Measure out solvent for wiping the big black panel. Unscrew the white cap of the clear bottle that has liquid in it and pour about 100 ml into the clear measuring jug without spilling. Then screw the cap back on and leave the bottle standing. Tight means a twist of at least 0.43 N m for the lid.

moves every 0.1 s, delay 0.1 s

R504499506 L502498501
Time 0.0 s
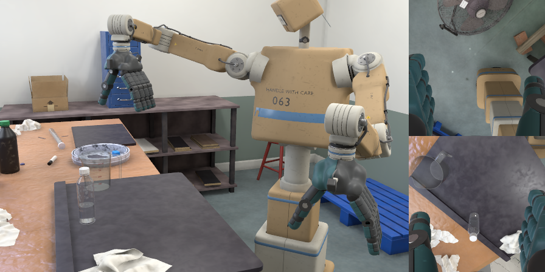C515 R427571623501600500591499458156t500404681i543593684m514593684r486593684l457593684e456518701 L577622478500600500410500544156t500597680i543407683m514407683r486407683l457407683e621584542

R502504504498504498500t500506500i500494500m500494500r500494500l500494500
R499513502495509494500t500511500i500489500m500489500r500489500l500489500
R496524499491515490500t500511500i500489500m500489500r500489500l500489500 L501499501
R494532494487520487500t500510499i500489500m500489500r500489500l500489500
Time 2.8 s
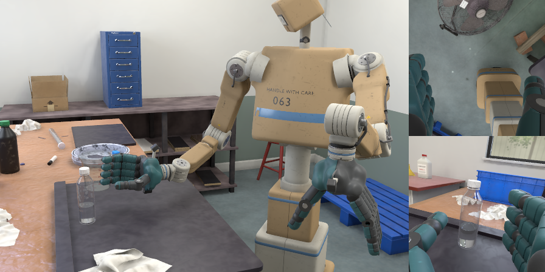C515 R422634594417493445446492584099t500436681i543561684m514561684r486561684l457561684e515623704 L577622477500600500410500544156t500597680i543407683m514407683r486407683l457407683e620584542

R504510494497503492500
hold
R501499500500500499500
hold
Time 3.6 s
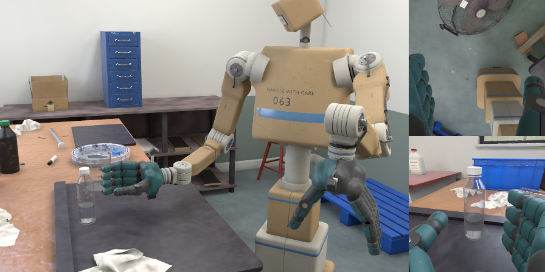C515 R421639590414500449449500586095t500437681i543558684m514558684r486558684l457558684e518626697 L577622478500600500410500544156t500597680i543407683m514407683r486407683l457407683e620584542

R471507478t500504500i500499500m500499500r500499500l500499500
R469505479t500514499i500494500m500494500r500494500l500494500
R473502483t500504500i500498500m500498500r500498500l500498500
R480499488t500509499i500495500m500495500r500495500l500495500
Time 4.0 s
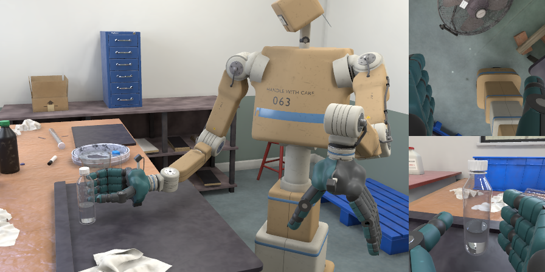C515 R409642581414499449449500586077t500448681i543550684m514550684r486550684l457550684e508625687 L576622477500600500410500544156t500597680i543407683m514407683r486407683l457407683e620584542

R486498492t500499500i500499500m500499500r500499500l500499500 L503498502
R492498496t500498500i500501500m500501500r500501500l500501500
Ri500501500m500501500r500501500l500501500
R501498500
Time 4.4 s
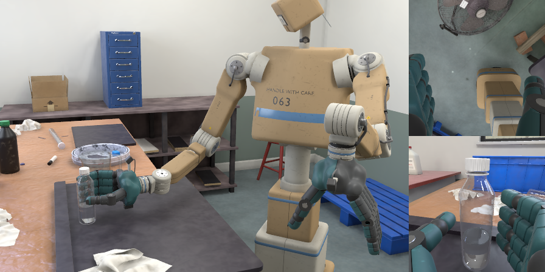C515 R403643578414499449449500586074t500449680i543549684m514549684r486549684l457549684e502624682 L577622478500600500410500544156t500597680i543407683m514407683r486407683l457407683e621584542

hold
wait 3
R502496501
R503496501
hold
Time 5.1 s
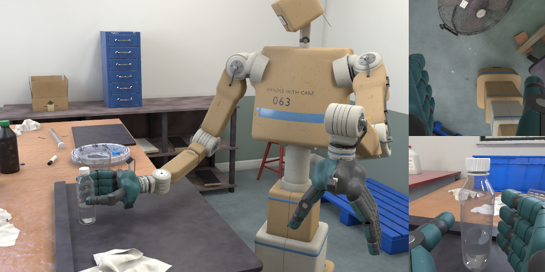C515 R403642578414500449449500586075t500448680i543549684m514549684r486549684l457549684e502624682 L577622478500600500410500544156t500597680i543407683m514407683r486407683l457407683e621584542

hold
hold
R500498501t500504500i500495500m500495500r500495500l500495500 L498498501499506501500t500495500i500505500m500505500r500505500l500505500
Rt500505500 L495497502499514501500t500490500i500510500m500510500r500510500l500510500
R500497501i500495500m500495500r500495500l500495500 L491496503499520502500t500488500i500512500m500512500r500512500l500512500
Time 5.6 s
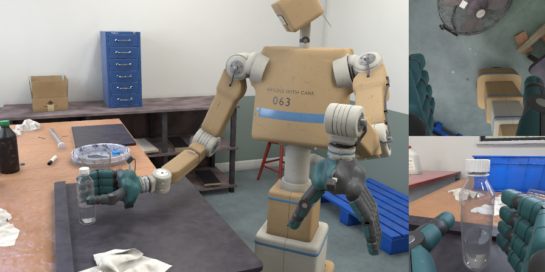C515 R403642578414500449449500586074t500448680i543548684m514548684r486548684l457548684e503624682 L576622478499600500412499547156t500596681i543408684m514408684r486408684l457408684e620584542

Rt500505500i500495500m500495500r500495500l500495500 L489495504498525502500t500489500i500511500m500511500r500511500l500511500
Rt500505500i500495500m500495500r500495500l500495500 L486495504497530502500t500490499i500511500m500511500r500511500l500511500
Rt500505500i500495500m500495500r500495500l500495500 L485495504497532502500t500490500i500511500m500511500r500511500l500511500
Rt500505500i500495500m500495500r500495500l500495500 L484493504497533502500t500490500i500511500m500511500r500511500l500511500
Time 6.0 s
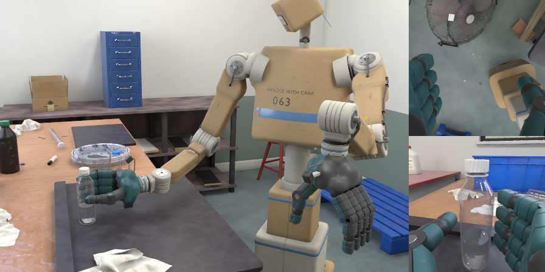C515 R403642578414500449449500586063t500453680i543542684m514542684r486542684l457542684e502624682 L571621479496600498435499576135t500583681i543422684m514422684r486422684l457422684e618585543

Rt500505500i500495500m500495500r500495500l500495500 L484493504496533502500t500490500i500511500m500511500r500511500l500511500
Rt500505500i500495500m500495500r500495500l500495500 L484493505496533502500t500490500i500511500m500511500r500511500l500511500
Rt500505500i500495500m500495500r500495500l500495500 L485494506496534502500t500490500i500511500m500511500r500511500l500511500
Rt500501500i500499500m500499500r500499500l500499500 L485493505495534501500t500490500i500511500m500511500r500511500l500511500
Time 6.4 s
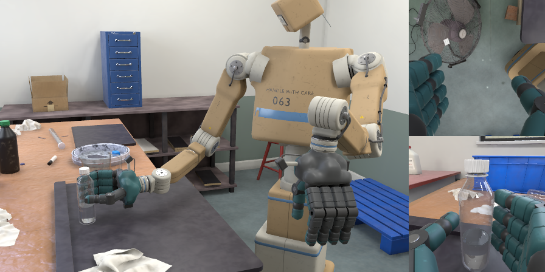C515 R403642578414500449449500586053t500458681i543537684m514537684r486537684l457537684e502624682 L563619480492600495479503598111t500572681i543435684m514435684r486435684l457435684e615585545

Rt500511498i500496499m500496499r500496499l500496499 L485493505495533501500t500490500i500511500m500511500r500511500l500511500
Rt500522494i500492498m500492498r500492498l500492498 L484493506494533501500t500490500i500511500m500511500r500511500l500511500
Rt500531490i500487497m500487497r500487497l500487497 L485493506494533501500t500490500i500512500m500512500r500512500l500512500
Rt500528491 L485493506494533501500t500490500i500512500m500512500r500512500l500512500
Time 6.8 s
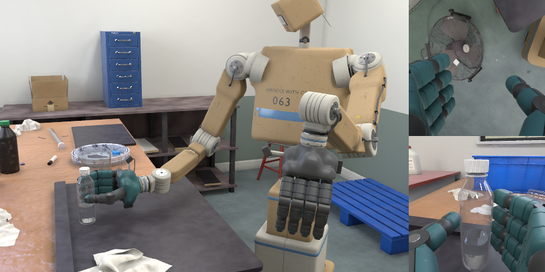C515 R403642578414500449449500586049t500461680i543535684m514535684r486535684l457535684e502624682 L556616482487599492530511595088t500562681i543448684m514448684r486448684l457448684e612585546

Rt500527491i500485496m500485496r500485496l500485496 L485492506494533501500t500489500i500505500m500505500r500505500l500505500
Rt500524492i500485496m500485496r500485496l500485496 L485492506493533500500t500489500i500504500m500504500r500504500l500504500
R502496501t500523493 L485492506492533500500t500489500
R500486500500501501500 L485492507492533500500t500495499i500505499m500505499r500505499l500505499
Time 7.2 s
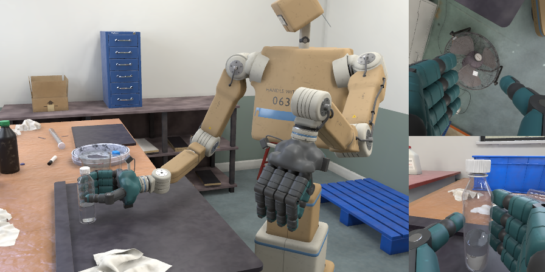C515 R403642578414500449449500586040t500467678i543533683m514533683r486533683l457533683e502624682 L548614484482598491571519567069t500552681i543457684m514457684r486457684l457457684e609585547

R499472498499501503500 L485492507492532500500t500498499i500501499m500501499r500501499l500501499
R503459491497500507500 L486491507492532500500t500498500i500501500m500501500r500501500l500501500
R508453484496499510500 L486491507491533500500t500489498i500504499m500504499r500504499l500504499
R517452473494497514500 L485491507491533500500t500498500i500499500m500499500r500499500l500499500
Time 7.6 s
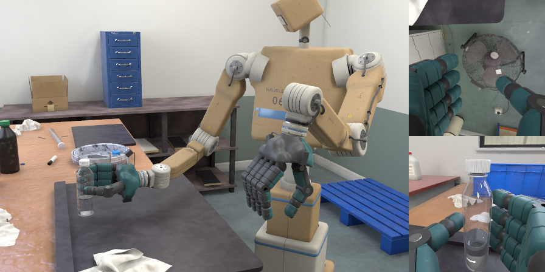C515 R403633577414495450450499586040t500467678i543532683m514532683r486532683l457532683e501623682 L541611487477597489594525523061t500547680i543460683m514460683r486460683l457460683e606585549

R525455465494495517500 L485492507490532499500t500499500i500499500m500499500r500499500l500499500
R533463459495492518500 L486491507490532499500
R539471456496490517500 L486491508490532499500
R543481455498488514500 L486490509489532499500
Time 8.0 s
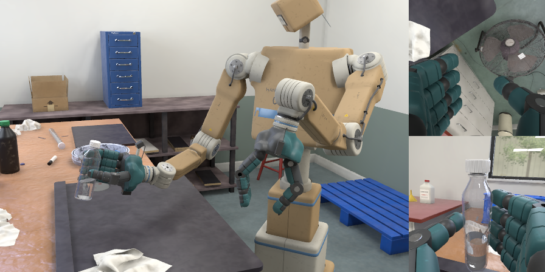C515 R412614563421472445444494583040t500466678i543532683m514532683r486532683l457532683e504625673 L534608489472595487593523472057t500543680i543460683m514460683r486460683l457460683e602585551

R545488454500487512500 L486491509489532499500
R547495455501486511500 L486490509488532499500
R548500455503485509500 L486490509488531499500
R549505456504484508500 L486490509488531499500
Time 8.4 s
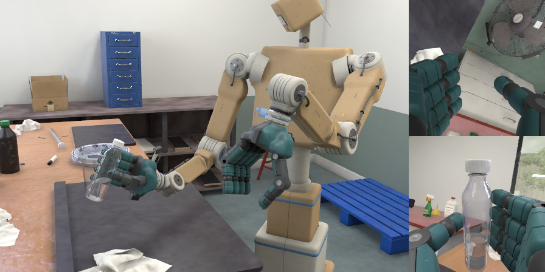C515 R431609543438458434434483573040t500466678i543532683m514532683r486532683l457532683e510626661 L527604493467593486569513429057t500543680i543460683m514460683r486460683l457460683e599584553

R549508458505484507500 L486490509488531499500
R550512460507484506500 L487490509487531499500
R551513461508485505500 L487489509486531499500
R551517463509485504500 L487489510486531499500
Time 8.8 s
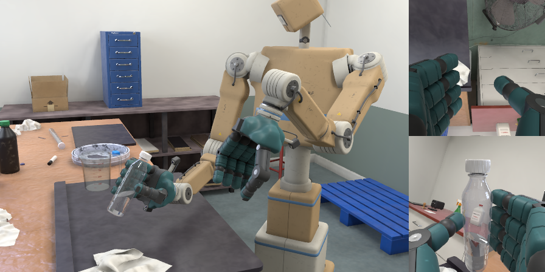C515 R451613524458457420422471556040t500466678i543532683m514532683r486532683l457532683e515626652 L520601496462591485529496404057t500543680i543460683m514460683r486460683l457460683e596584555

R551519465509485504500 L487489510486531499500
R549521468509486503500 L488490510486529498500
R547520471509486503500 L488490509486527499500
R542518477509488502500 L490491508488523499500
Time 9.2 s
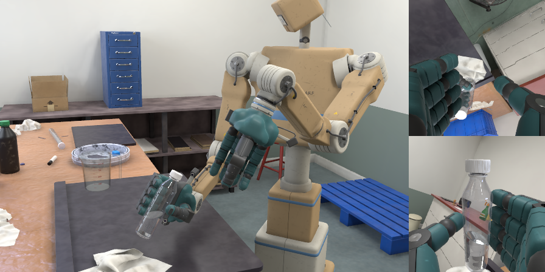C515 R473621509476465409415461537040t500466678i543532683m514532683r486532683l457532683e520625644 L514597500457589484484475404057t500543680i543460683m514460683r486460683l457460683e594584557

R535516483508490502500 L493492507490519499500
R526512488506493501500 L495493506492514500500
R518509492505495501500 L497495505495510500500
R511505497 L499498503498505500500
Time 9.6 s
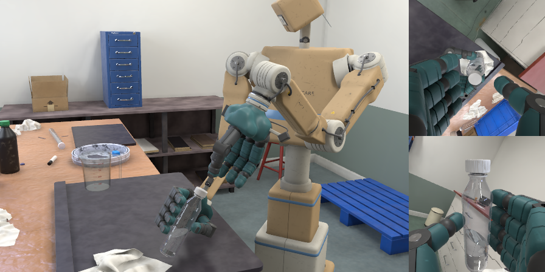C515 R487628500490474404413456521040t500466678i543532683m514532683r486532683l457532683e524624640 L510593502453587483457461419057t500543680i543460683m514460683r486460683l457460683e592584559

Rt500522493 L501498502499502500500
hold
R501497501500499500500
hold
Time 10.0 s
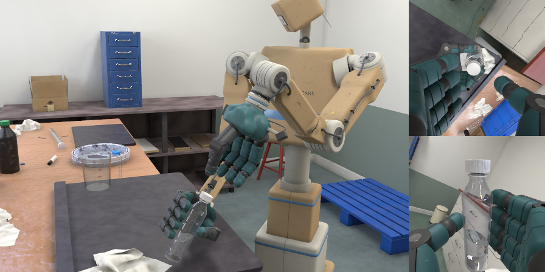C515 R490630499492477403412455518040t500466678i543532683m514532683r486532683l457532683e524624639 L509593503453587483453459422057t500543680i543460683m514460683r486460683l457460683e591584559

hold
hold
hold
L502498501
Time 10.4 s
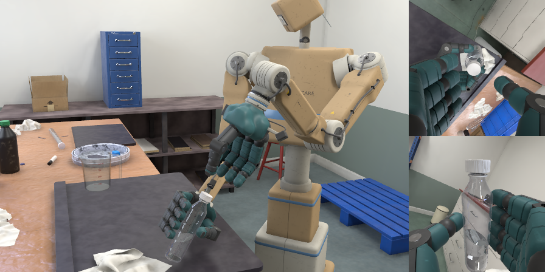C515 R490630499492477403412456517040t500466678i543532683m514532683r486532683l457532683e524624639 L509593503453587483453459422057t500543680i543460683m514460683r486460683l457460683e591584559

L503497502
hold
L503498501
hold
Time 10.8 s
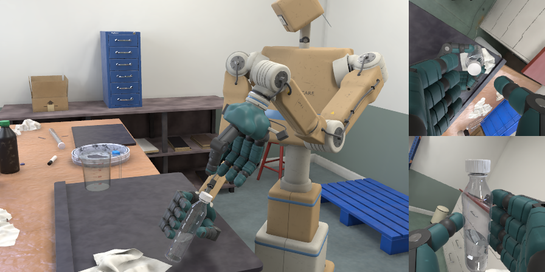C515 R490630499492477403412456517040t500466678i543532683m514532683r486532683l457532683e524624639 L510593503453587483453459422057t500543680i543460683m514460683r486460683l457460683e591584559

Rt500522494
L501499501t500497500i500503500m500503500r500503500l500503500
L499503501t500495500i500505500m500505500r500505500l500505500
L496508501
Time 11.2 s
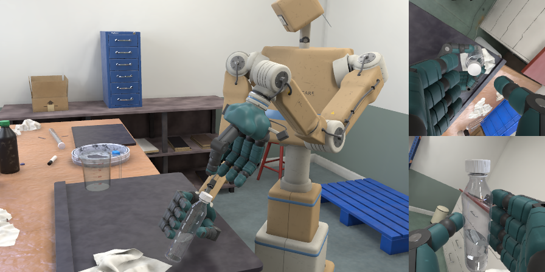C515 R490630499492477403412456517040t500466679i543532683m514532683r486532683l457532683e524624639 L510593503453587483453459422057t500543680i543460683m514460683r486460683l457460683e591584559

L494514500t500495500i500504500m500504500r500504500l500504500
L493518500t500495500i500504500m500504500r500504500l500504500
L492520500t500496499i500501500m500501500r500501500l500501500
L492519500t500488497i500504499m500504499r500504499l500504499
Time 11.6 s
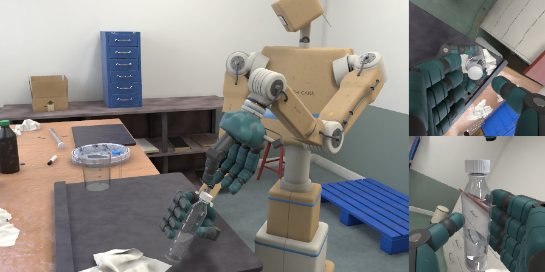C515 R490630499492477403412456517040t500466679i543532683m514532683r486532683l457532683e524624639 L507599503453587484453460422047t500538680i543466683m514466683r486466683l457466683e591585561

L493516500t500497499i500501500m500501500r500501500l500501500
L495512500t500491498i500504499m500504499r500504499l500504499
L498508500t500503502i500500501m500500501r500500501l500500501
L499505501
